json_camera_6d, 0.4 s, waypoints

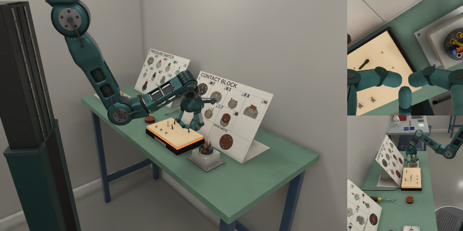R 77 55 1151, 1 90 43, -38 40 -83, 12, tips 0 -14 136, 12 7 137, -12 7 136. Base. Camera 650, -1 -90 -43
{"arm": {"position": [0.077, 0.055, 1.151], "rotation": [0.925, 0.153, -0.347, -0.379, 0.402, -0.833], "gripper": 0.012, "thumb": [0.000, -0.014, 0.136], "index": [0.012, 0.007, 0.137], "middle": [-0.012, 0.007, 0.136]}, "base": [0.000, 0.000, 0.000]}

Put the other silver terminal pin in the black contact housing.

{"arm": {"position": [-0.020, 0.012, 1.273], "rotation": [0.995, -0.052, 0.090, 0.103, 0.433, -0.896], "gripper": 0.012, "thumb": [0.000, -0.014, 0.136], "index": [0.013, 0.007, 0.137], "middle": [-0.013, 0.007, 0.136]}, "base": [0.000, 0.000, 0.000]}
